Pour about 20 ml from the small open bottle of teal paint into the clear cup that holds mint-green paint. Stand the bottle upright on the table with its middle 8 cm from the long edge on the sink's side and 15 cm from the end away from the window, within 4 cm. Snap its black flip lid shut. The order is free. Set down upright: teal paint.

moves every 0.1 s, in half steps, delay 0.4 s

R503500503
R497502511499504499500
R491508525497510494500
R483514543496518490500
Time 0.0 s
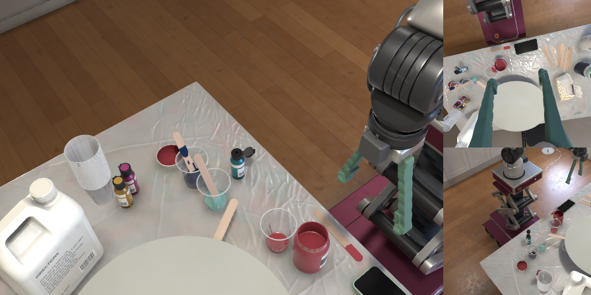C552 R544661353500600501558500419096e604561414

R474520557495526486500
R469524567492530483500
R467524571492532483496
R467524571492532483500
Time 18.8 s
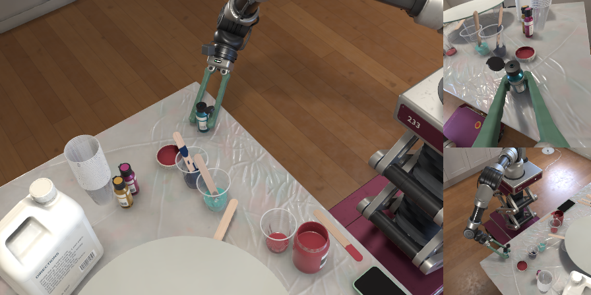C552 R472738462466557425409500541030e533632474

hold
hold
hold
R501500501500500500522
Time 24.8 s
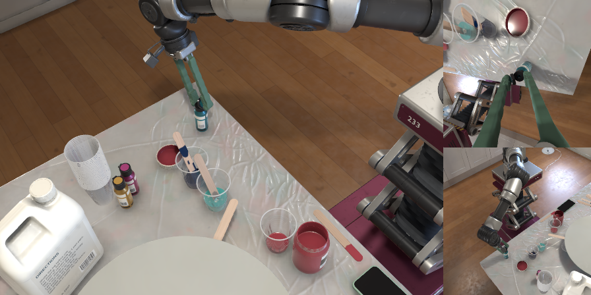C552 R473724465524595479429532563028e529628440

R503498503500500500516
R503500503
hold
hold
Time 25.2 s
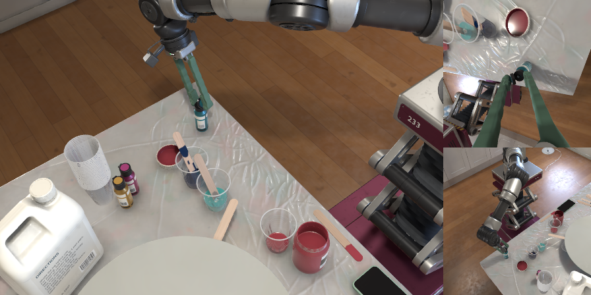C552 R473724465524594478429533563028e528628441

R504496502501500501500
R503486503507500507500
R500472503511500515500
R498456504515500519500
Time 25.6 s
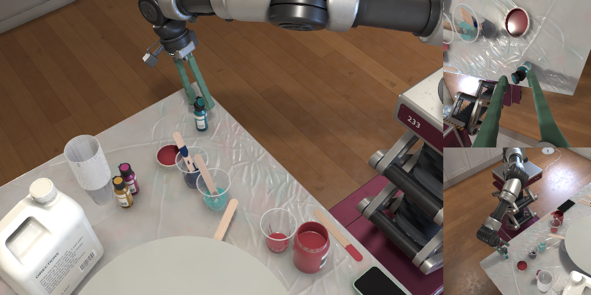C552 R473724465525594478429533563044e528629441

R498452504518500519496e518468443
R500464503516500518500e515482443
R501482501514500515500
R503492503510500507500
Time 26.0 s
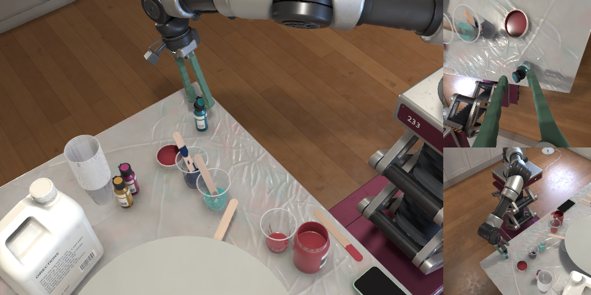C552 R473721465519596482428526564044e530623437

hold
R503498503500500500500
hold
hold
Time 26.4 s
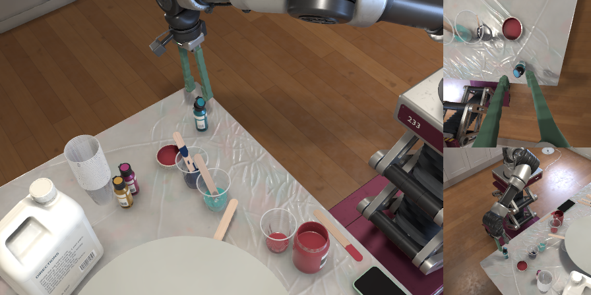C552 R472714466506600493426509566040e536613426

hold
R501502501500500500472
R498504504500500500460
hold
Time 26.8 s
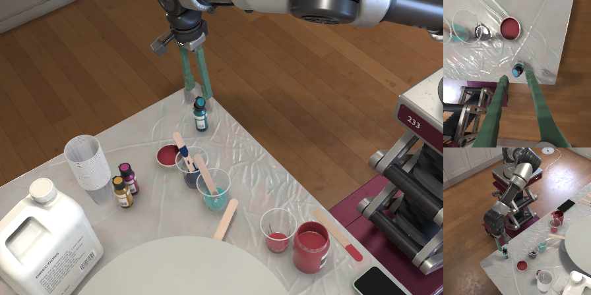C552 R472714466505600495425507566040e536613425

hold
hold
R501500501
R501510501
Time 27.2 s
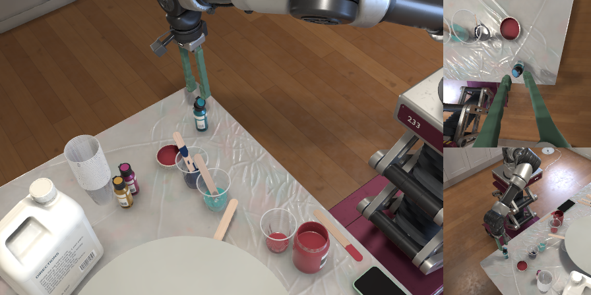C552 R472714466505600495425507566016e536613425

R501520501
R500522503
R498520504
R501522504
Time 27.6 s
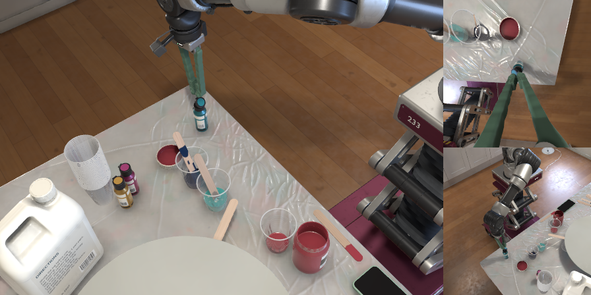C552 R472714466505600495425507566000e536613425

R503522503
R504522502
R504530499
R506528497
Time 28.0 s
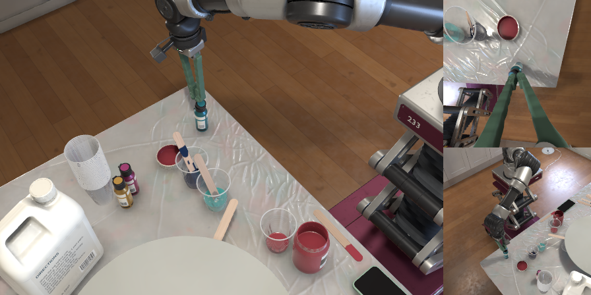C552 R471719467506600495425507566000e534616426

R507526496
hold
hold
hold
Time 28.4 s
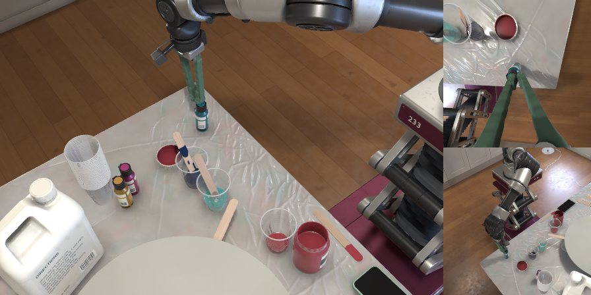C552 R471721467505600495425506566000e533618427

R507524496
R507512496
R507498496
R506484497
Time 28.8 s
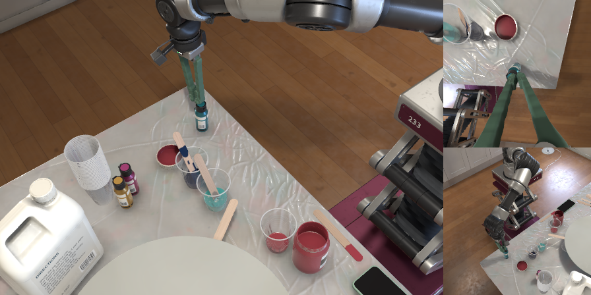C552 R471721467505600495425507566000e533618427

R506468500500500500530
R504448502
R503438503500500500540
R503438503500500500540
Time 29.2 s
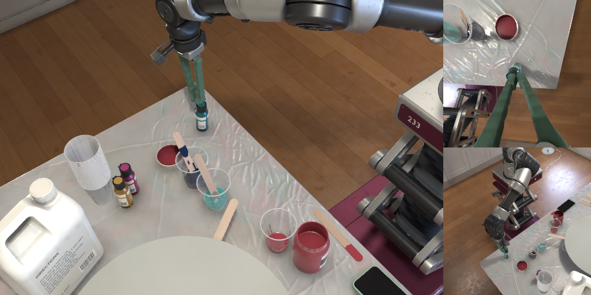C552 R471721467505600495425507566000e534617427

R503442503500500500540
R503452500500500500540
R503466500500500500527
R503482500
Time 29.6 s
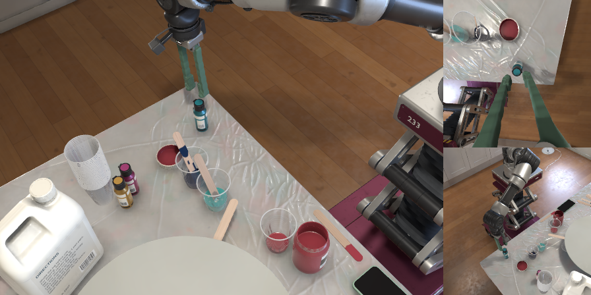C552 R471711467505600495425507566038e536612426

hold
R503498503
hold
hold
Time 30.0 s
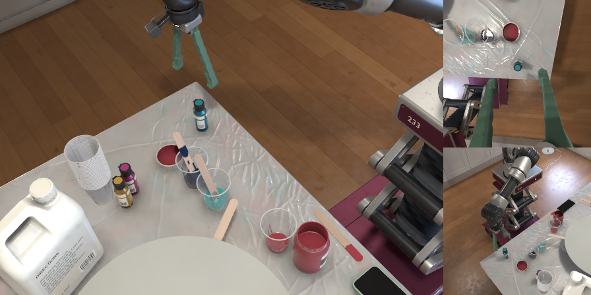C552 R471701467505600495425507566096e539607426

hold
hold
hold
hold
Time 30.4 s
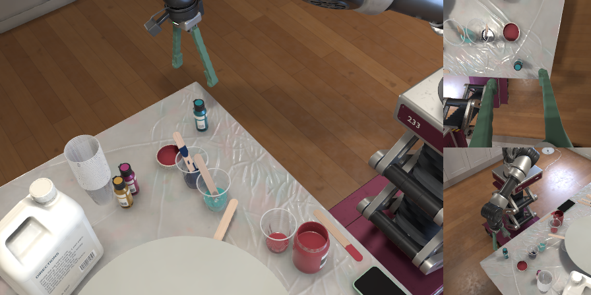C552 R471701467506600495425507566096e539607427

hold
hold
hold
hold
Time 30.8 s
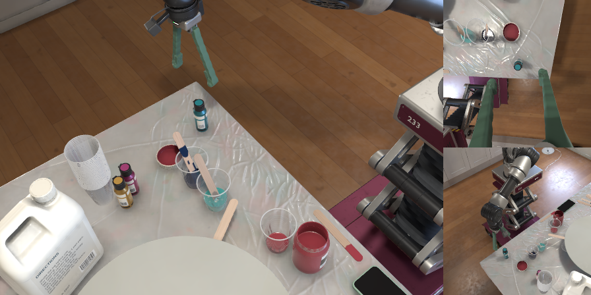C552 R471701467506600495425507566096e539607427

hold
hold
hold
hold
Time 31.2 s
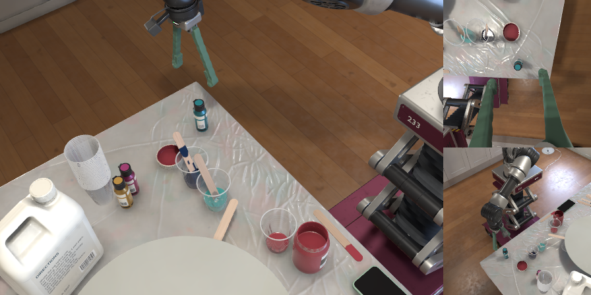C552 R471701467506600495425507566096e539607427

hold
hold
hold
hold
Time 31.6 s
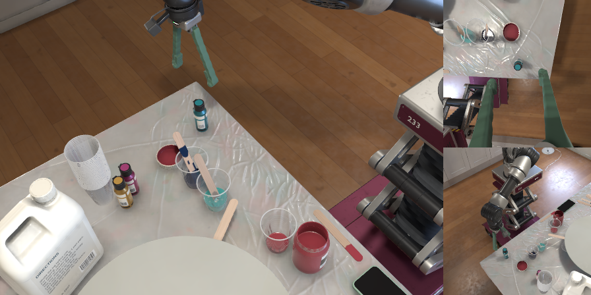C552 R471701467506600495425507566096e539607427

done
